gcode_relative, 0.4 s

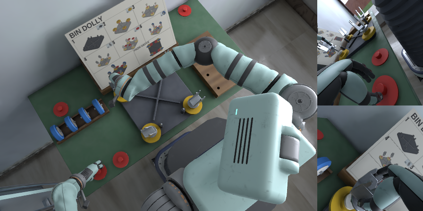R 506 137 135, 0 0 -100, 100 0 0, 31, tips 11 16 104, 20 60 105, 5 60 105. L 269 410 43, 0 0 -100, -38 92 0, 32, tips 13 -17 104, 20 -62 105, 6 -62 105. Base. Camera 125 196 1089, 22 -15 -96, -57 -82 0

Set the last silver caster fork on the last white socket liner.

T1 G91 G1 X-0.1 Y1.2 Z-1.6 A-0.4 B-0.3 C0.0 S16.5
T2 G91 G1 X0.0 Y0.0 Z0.0 A0.0 B0.0 C0.0 S32.2
